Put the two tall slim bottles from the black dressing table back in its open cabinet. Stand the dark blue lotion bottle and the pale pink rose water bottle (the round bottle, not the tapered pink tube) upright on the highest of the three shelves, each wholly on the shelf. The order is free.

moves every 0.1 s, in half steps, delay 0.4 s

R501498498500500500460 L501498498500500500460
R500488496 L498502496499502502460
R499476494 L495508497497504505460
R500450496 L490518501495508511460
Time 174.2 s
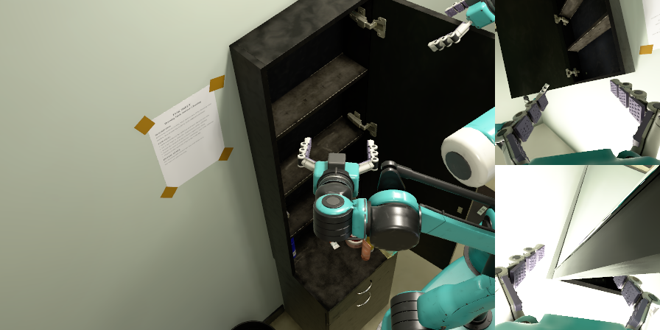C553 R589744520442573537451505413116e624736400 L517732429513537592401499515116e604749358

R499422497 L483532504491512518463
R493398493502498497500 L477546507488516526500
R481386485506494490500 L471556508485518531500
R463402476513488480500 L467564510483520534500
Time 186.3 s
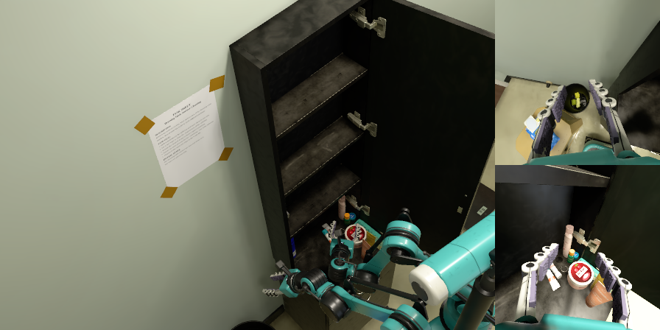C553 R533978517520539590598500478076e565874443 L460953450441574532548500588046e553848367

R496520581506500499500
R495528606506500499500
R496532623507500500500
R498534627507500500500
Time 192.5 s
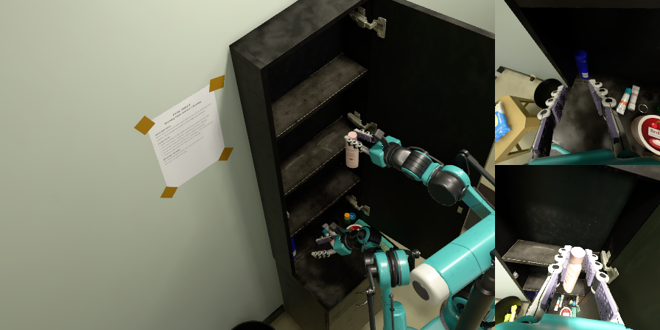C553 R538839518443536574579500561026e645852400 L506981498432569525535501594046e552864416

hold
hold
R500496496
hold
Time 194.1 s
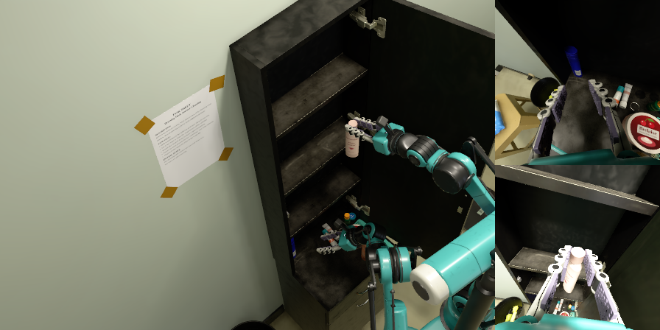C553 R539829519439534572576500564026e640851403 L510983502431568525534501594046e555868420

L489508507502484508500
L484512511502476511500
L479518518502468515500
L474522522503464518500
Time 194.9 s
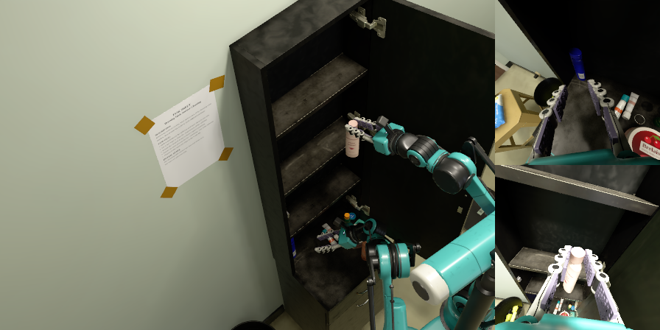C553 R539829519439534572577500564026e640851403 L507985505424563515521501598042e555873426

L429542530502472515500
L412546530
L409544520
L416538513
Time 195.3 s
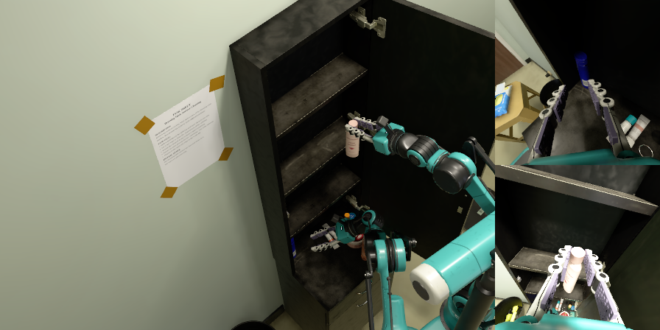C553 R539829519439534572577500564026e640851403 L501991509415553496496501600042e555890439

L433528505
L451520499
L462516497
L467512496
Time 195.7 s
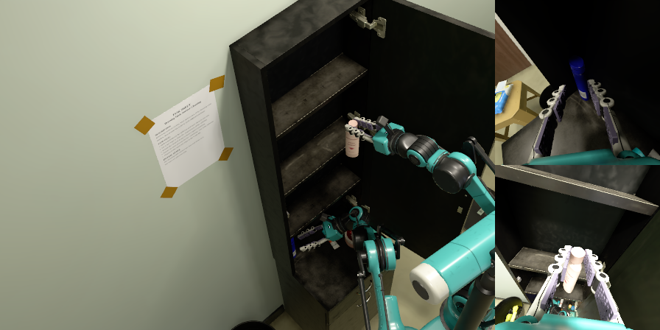C553 R539829519439534572576500564026e640851403 L489997513414550490488500599042e550899444

L473510495
L477508495
L485504498
hold
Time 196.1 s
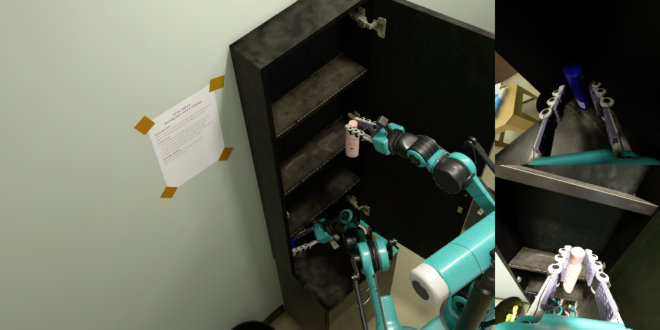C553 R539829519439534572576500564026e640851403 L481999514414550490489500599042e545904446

hold
hold
hold
L499496497500500500479
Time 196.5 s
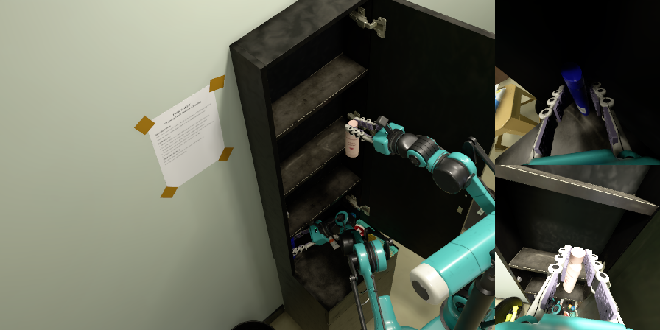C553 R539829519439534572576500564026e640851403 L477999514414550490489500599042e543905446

hold
hold
hold
hold
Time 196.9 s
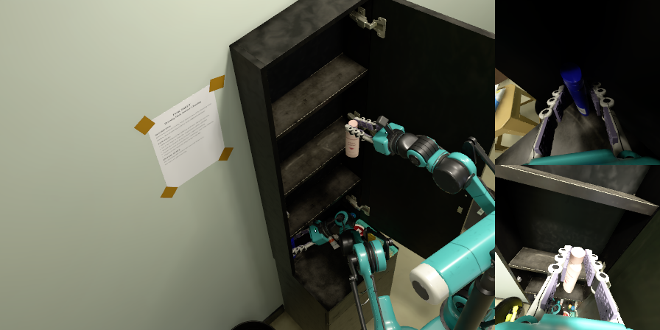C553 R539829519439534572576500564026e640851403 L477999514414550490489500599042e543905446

hold
L501490498
L502478497501500498492
L507462493
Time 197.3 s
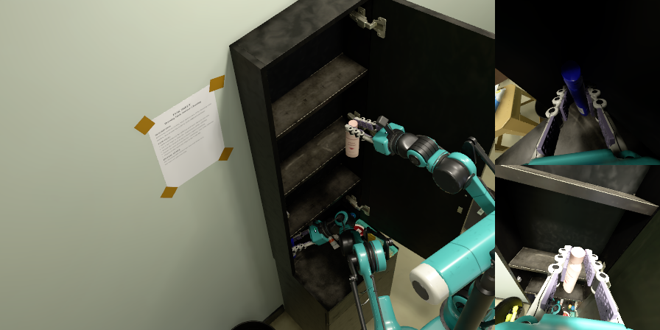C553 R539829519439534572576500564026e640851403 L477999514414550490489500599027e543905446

L517448487
L542440479
L574440473
L602442466
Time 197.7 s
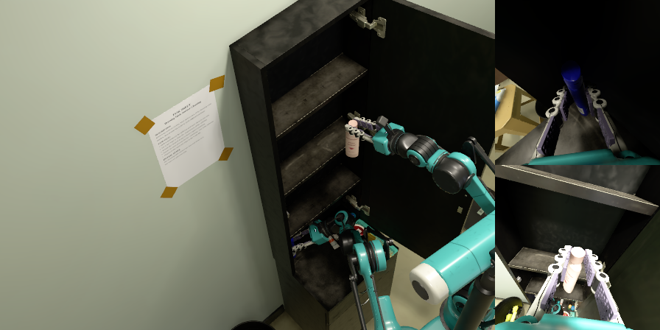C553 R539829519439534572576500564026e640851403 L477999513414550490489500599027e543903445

L621444463
L628446458
L631446458
L629440457500502500500
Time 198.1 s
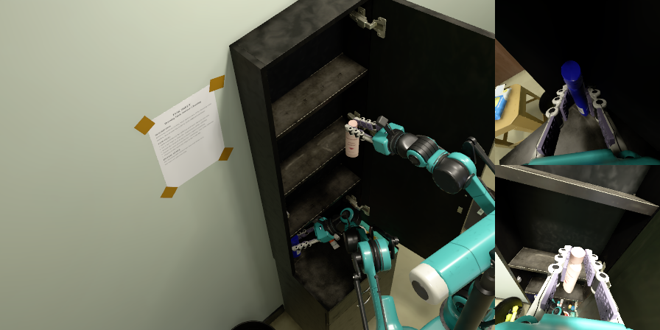C553 R539829519439534572576500564026e640851402 L487992510414551491489500599027e548894442

L624432458500506500500
L603414461500514500500
L572392465500526500500
L537376471499538502500
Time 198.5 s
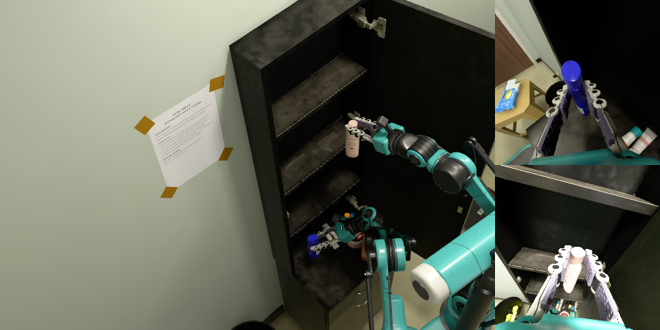C553 R539829519439534572576500564026e640851403 L507984504414550491490500599027e558885436

L511366476499546502500
L494362480499550502500
L487358483501550503500
L484356485502550501500
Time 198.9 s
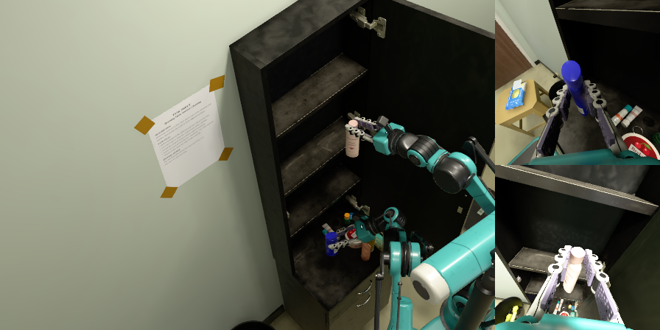C553 R539829519439534572576500565026e640851403 L520969499414551501501500600027e564871424

L483354487502548501500
L483352487502544501500
L481352488502540504500
L482350491502538504500
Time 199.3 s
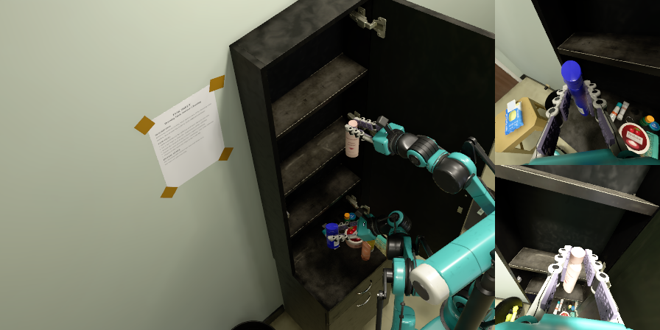C553 R539829519439534572576500565026e640851403 L520950496417551521525500597027e562859407

L481350493502536504500
L480350494501534503500
L480348494502532504500
L479348496503530502500
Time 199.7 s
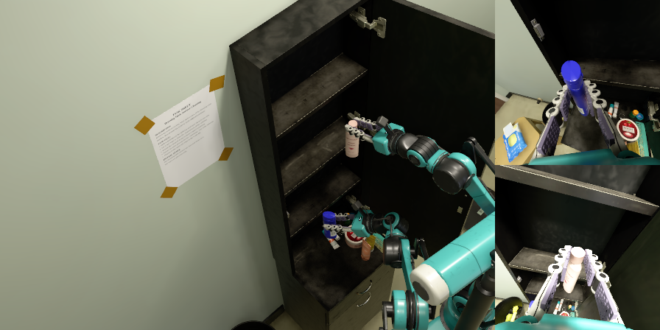C553 R539829519439534572576500565026e640851403 L517928495424551540547500588027e557849380

L479348496503530502500
L478348498502528501500
L478348498502528501500
L478346498502528501500
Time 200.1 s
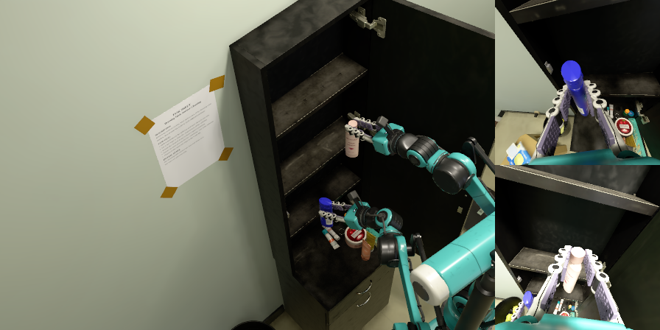C553 R539829519439534572576500565026e640851403 L514904494433551554563500578027e555848358

L479348496503528502500
L481348497502526504500
L481352497502526504500
L481364497503524502500
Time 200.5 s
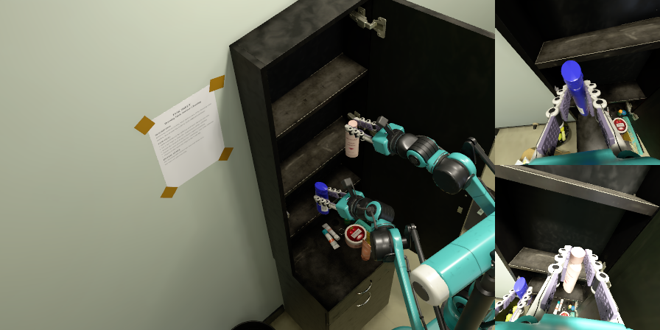C553 R539829519439534572576500565026e640851403 L511881494443551564574500567027e556849347

L482380498502522501500
L485404498502516501500
L489428498502512501500
L494452498
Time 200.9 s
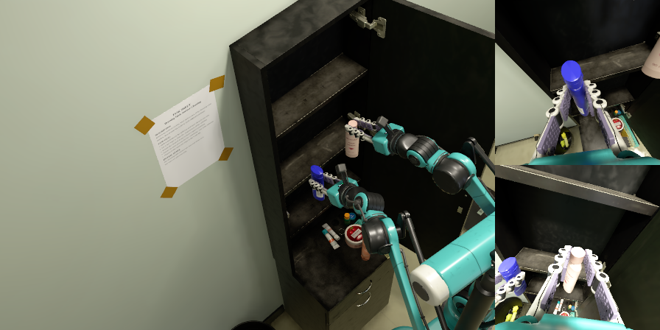C553 R539829519439534572576500564026e640851403 L508858494453551572583500555027e558849346

hold
L499486497502502501500
hold
hold
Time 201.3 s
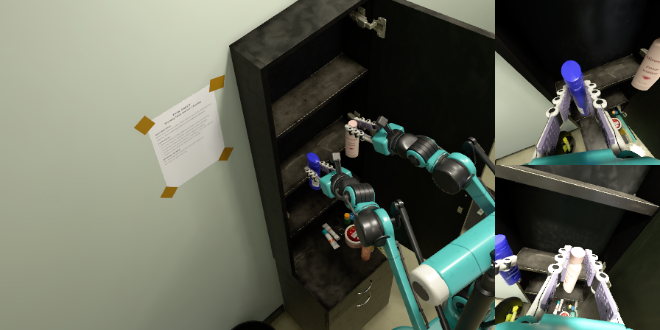C553 R539829519439534572576500564026e640851403 L505844494459551576588500547027e559849351

hold
hold
hold
hold
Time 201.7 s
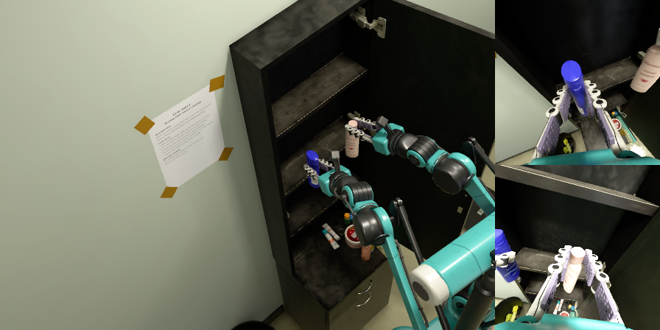C553 R539829519439534572576500564026e640851403 L505842494460550577589500546027e559849351

L504498498
hold
hold
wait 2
R502494497 L501494498
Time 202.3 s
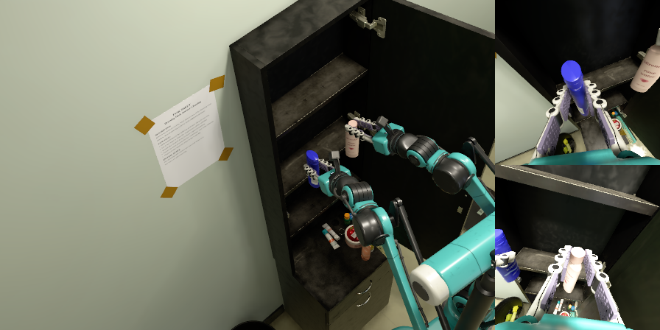C553 R539829519439534572576500564026e640851403 L505842494460550577589500546027e559849351

R502488497e500490500 L501488498e499490502
R502478497e500480500 L502478497e500480500
R501466498e500468500 L502466497e500468500
R501456498e500458500 L502456497e500458500
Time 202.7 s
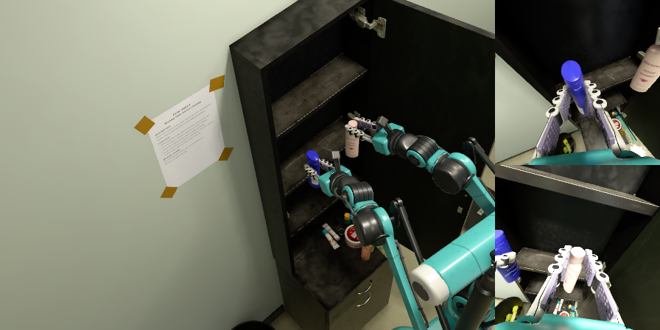C553 R539829519439534572576500564026e640851403 L505842494460550577589500546027e559849351

R501444498e499450502 L502444497e499450502
R502434497e495444504 L501434498e498444506
R502428497e494440506 L501428498e497442508
R502430497e498440503 L501430498e500442504
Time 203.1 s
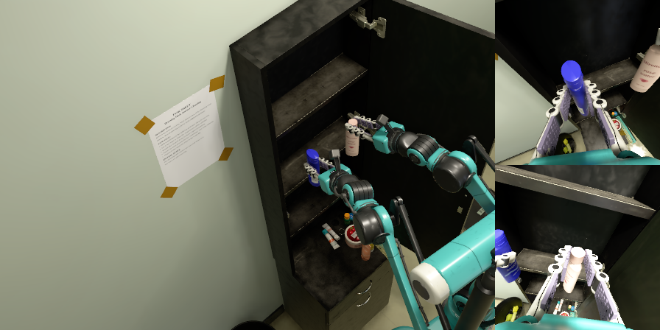C553 R539826519439534572576500564026e640848403 L505840494460550577589500546027e559846351

R499436497e499442502 L500436496e499442502
R499440497e500442500 L500440496e500442500
R500440496e500442500 L500440496e500442500
R502438497e500442500 L502438497e499442502
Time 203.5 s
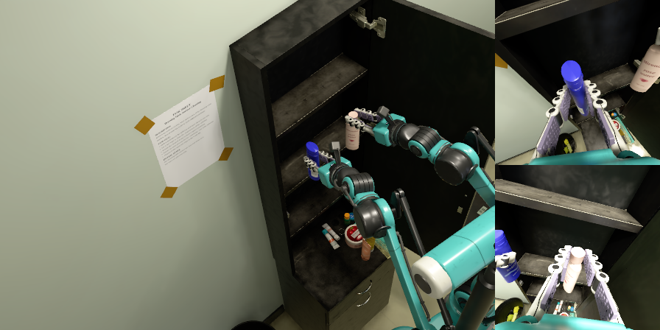C553 R539817519439534572576500564026e639840403 L505831494460550577589500546027e559838352

R502440497e500442500 L502438497e499442502
R502438497e499442502 L501438498e499442502
R502438497e499442502 L501436498e499442502
R502438497e499442502 L501438498e499442502
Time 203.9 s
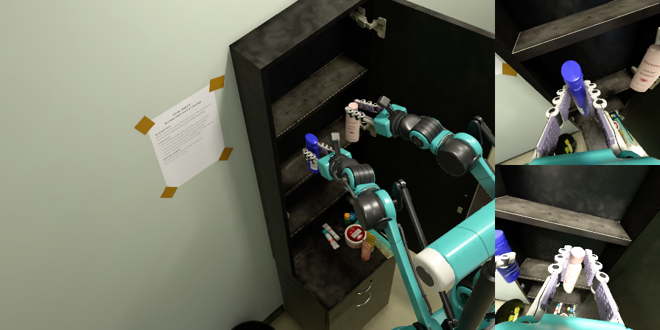C553 R538807519439534572576500564026e639831403 L505821494460550577589500546027e559829352

R501438498e499442502 L502438497e499442502
R501440498e499442502 L502440497e500442500
R501438498e499442502 L502438497e500442500
R502440497e500442500 L502442497e500442500
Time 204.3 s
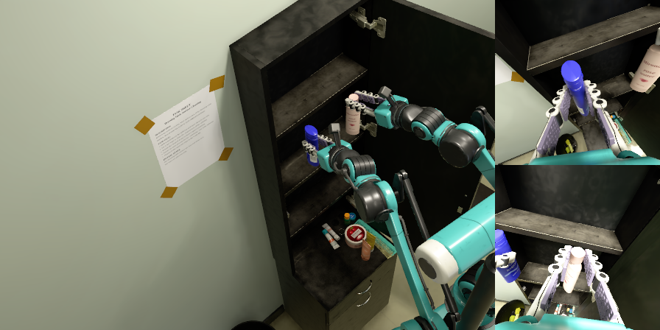C553 R539797519439534572576500564026e639820403 L505811494460550577589500546027e559817352

R502440497e500442500 L502440497e500442500
R502440497e500442500 L502440497e500442500
R502438497e499442502 L502436497e499442502
R502438497e499442502 L501438498e499442502
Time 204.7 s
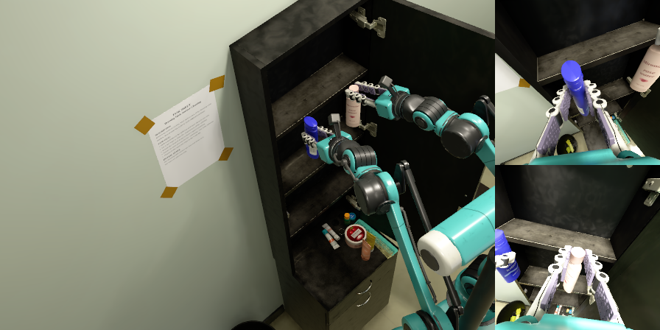C553 R538789519439534572576500564026e639813403 L505803494460550577589500546027e559811352

R500438496e499442502 L501440498e499442502
R500438496e499442502 L501440498e499442502
R500440496e500442500 L500440496e500442500
R502440497e500442500 L500440496e500442500
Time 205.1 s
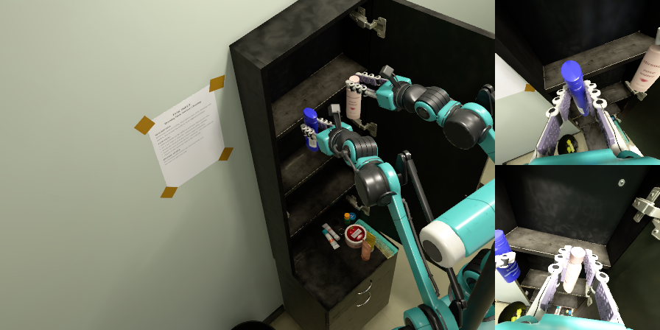C553 R539780519439534572576500564026e639804403 L505794494460550577589500546027e559801352

R502442497e501442498 L500442496e501442498
R502448497e502444497 L502448497e502442497
R502458497e503450495 L502456497e500450496
R502470497e502464497 L502468497e502464497
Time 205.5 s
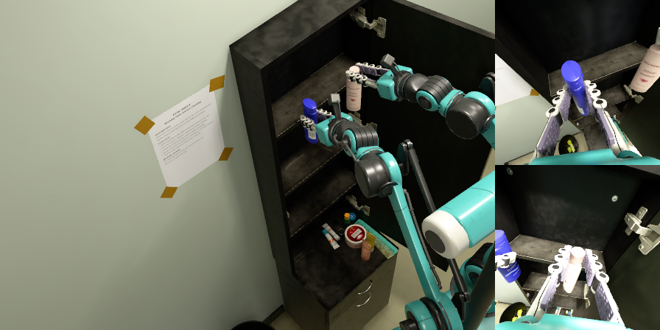C553 R538771519439534572576500564026e639794403 L505785494460550577589500546027e559792352

hold
hold
hold
hold
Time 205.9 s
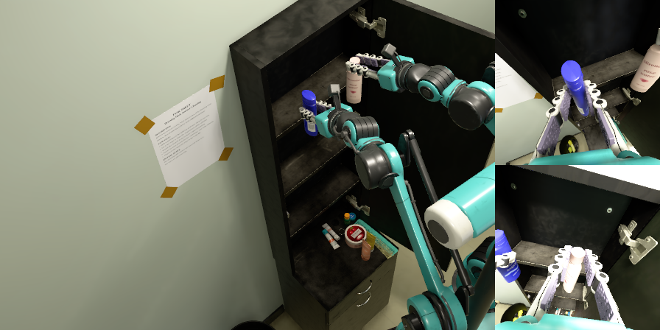C553 R539762519439534572576500564026e640784403 L505776494460550577589500546027e559782351

R494494506 L496496507
R484496518 L490496520
R467498541 L477500544
R450502560 L465502570
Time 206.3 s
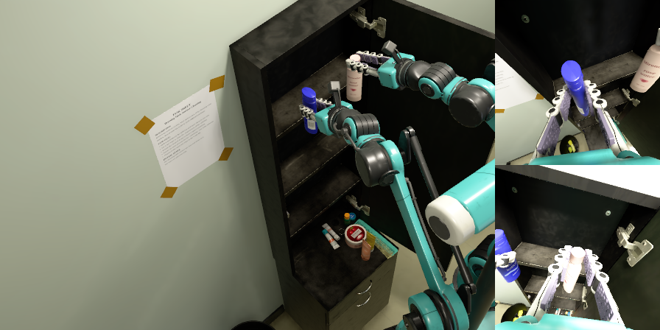C553 R539761519439534572576500564026e640783402 L505775494460550577589500546027e559781351

R435504580 L454504591
R428504587 L449504603
R433504583 L452506595
R444504569 L460506579
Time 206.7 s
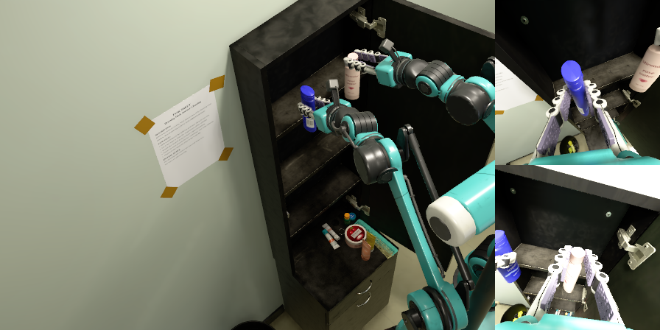C553 R536761522439534572576500564026e636782407 L503775498460550577589500546027e557780357

R462508545 L472510551
R479512522 L486512526
R491514506 L495514508502500501500
R498512499 L500512500
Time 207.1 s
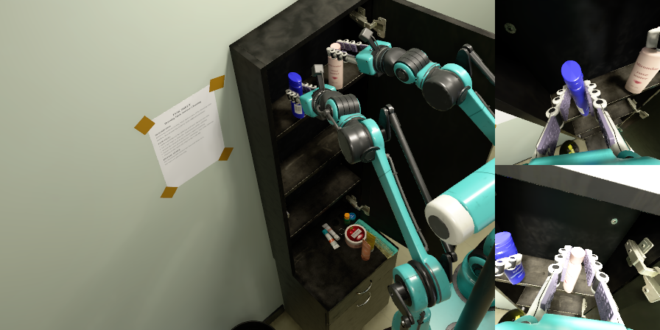C553 R524763537439535572576500564026e626780418 L495777514460550577589500546027e552780372

hold
hold
hold
hold
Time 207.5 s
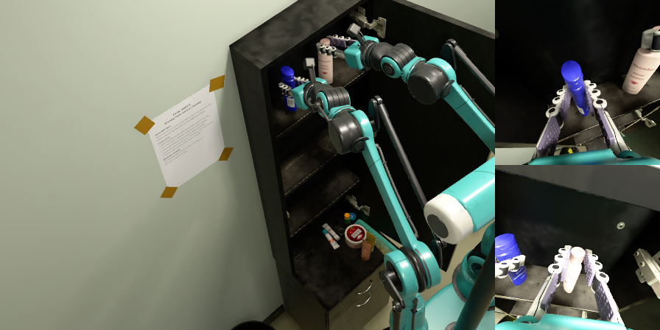C553 R521765541439534572576500564026e624780421 L492779519460550577589500546027e551781376

hold
hold
R500496496
hold
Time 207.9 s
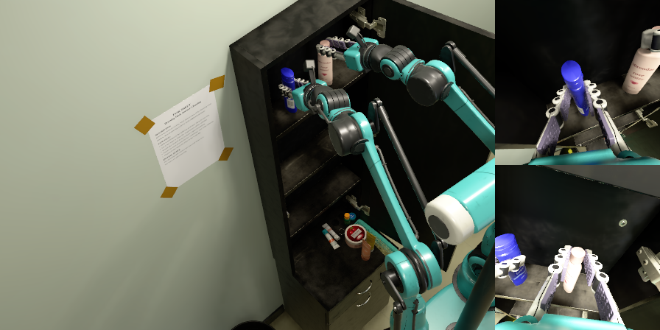C553 R520766541439534572576500564026e624780420 L492780520460550577589500546027e551781375

hold
hold
R502496497502500501529 L500496496500500500528
hold
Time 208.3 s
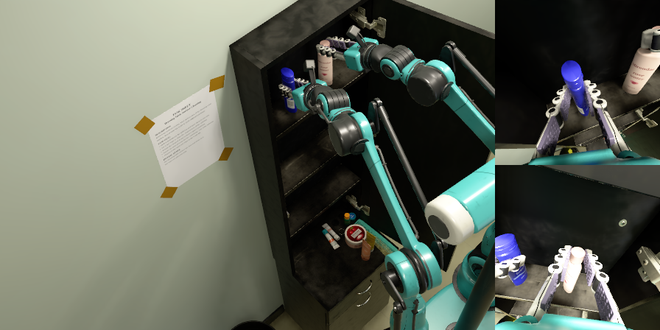C553 R520766541439534572576500564026e624780420 L492780519460550577589500546027e551781375

hold
hold
hold
hold
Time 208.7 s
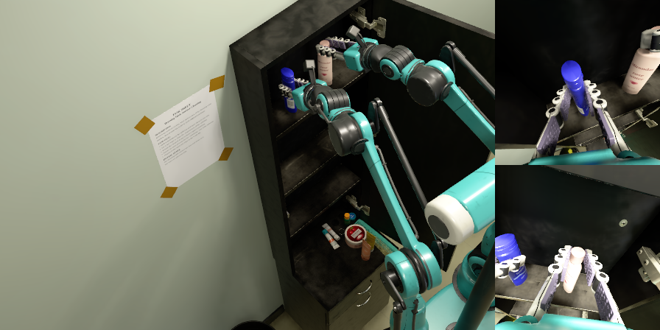C553 R520766541439534572576500564026e624780420 L492780520460550577589500546027e551781375

R505498492 L505496492
R512496481 L510496480
R528496463 L521494459
R546492442 L535494434
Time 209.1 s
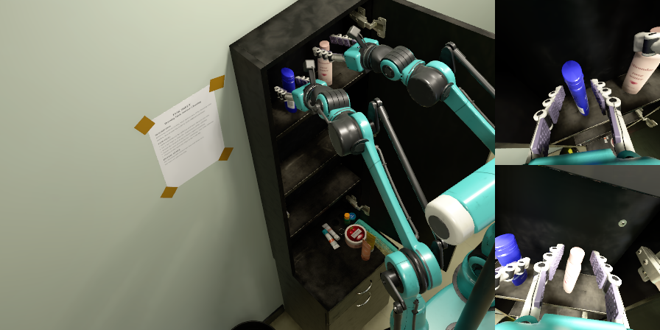C553 R521766541439533572576500564055e624780420 L492780519460550577589500546055e551781375

R565492420 L546492409
R580490404 L556492389
R581492402 L558492386
R573492411 L554492397
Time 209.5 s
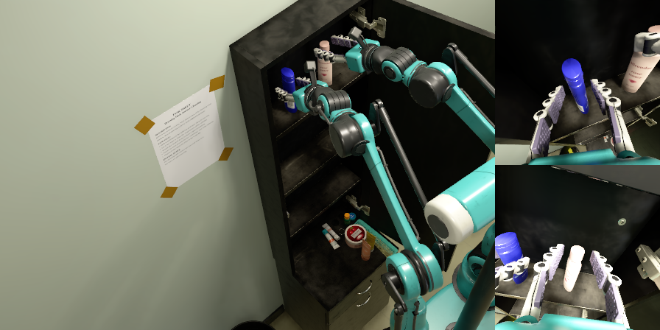C553 R522766540439533572576500564055e626780418 L493780518460550577589500546055e552780373

R558494430 L543494418
R541496450 L529496443
R527498469 L518498464
L510498480
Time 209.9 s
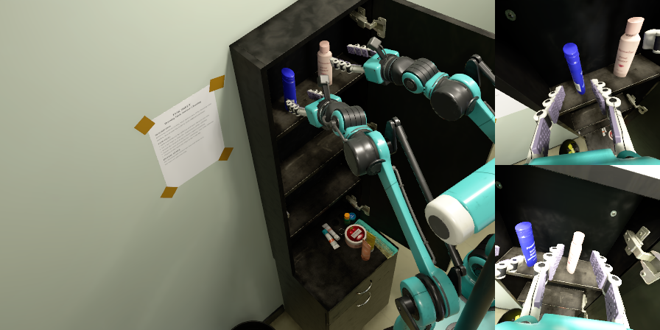C553 R533765527439533572576500565055e636782407 L501779502460549577589500546055e557780357

hold
hold
hold
hold
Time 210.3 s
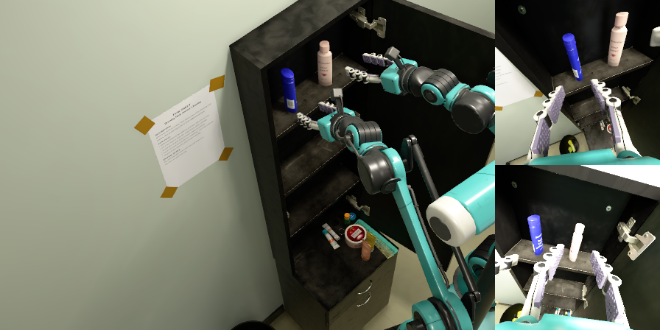C553 R541765517439533572576500564055e643785399 L507779491460550577589500546055e560782346

hold
R502496497
R504496498
hold
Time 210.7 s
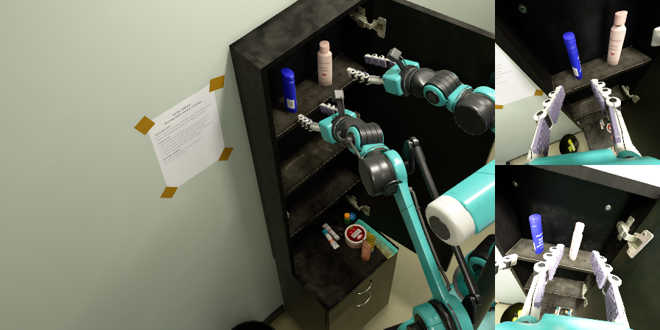C553 R541765517439533572576500564055e643785398 L507779490460550577589500546055e560782346

hold
hold
hold
hold
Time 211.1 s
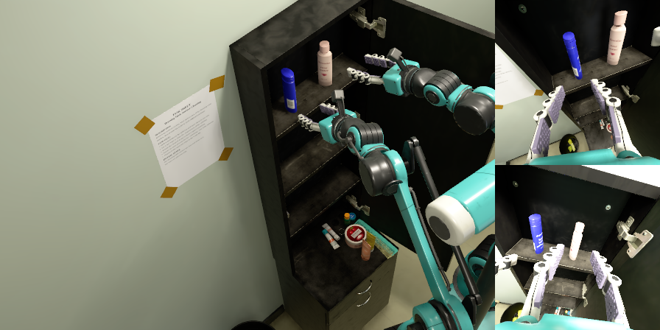C553 R541765517439533572576500564055e643785398 L507779490460550577589500546055e560782346

hold
hold
hold
hold
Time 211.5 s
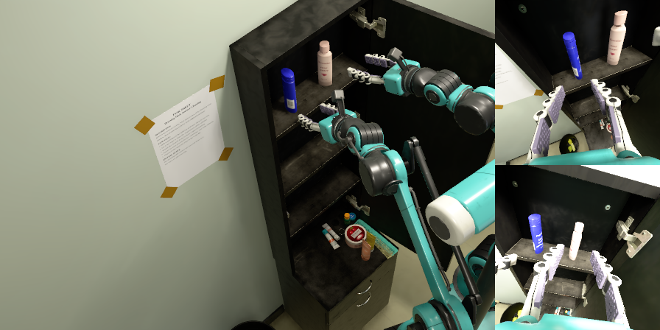C553 R542765517439533572576500564055e643785398 L507779490460550577589500546055e560782346

hold
hold
hold
hold
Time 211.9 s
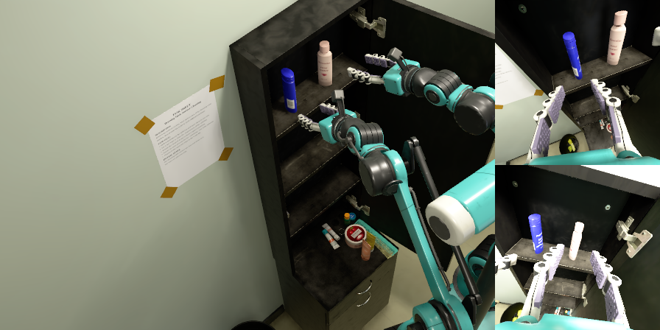C553 R542765517439533572576500564055e643785398 L507779490460550577589500546055e560782346

done
